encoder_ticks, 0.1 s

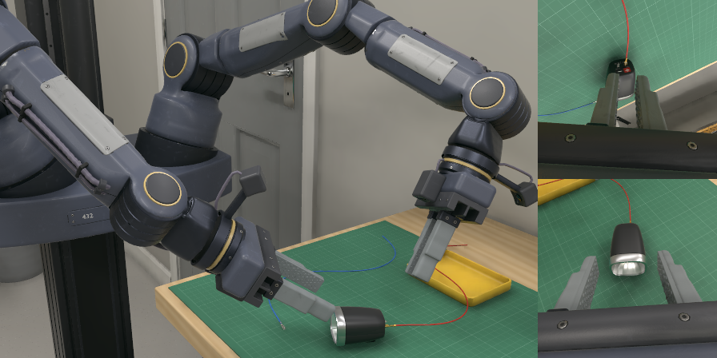R joints -1 61 9 80 63 24 60, 638 46 65, 39 74 -54, 89 -46 0, 56. L joints 9 67 5 38 11 75 47, 683 170 82, 5 -57 -82, 83 -43 36, 15. Torso joints 541. Camera 1141 -358 442, -78 52 -34, 56 83 0
2037,2744,2155,2960,2768,2319,2732,56,2152,2806,2107,2476,2171,2898,2578,15,541

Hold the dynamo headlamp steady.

2035,2782,2164,2932,2777,2301,2719,56,2149,2824,2106,2479,2170,2876,2573,15,541
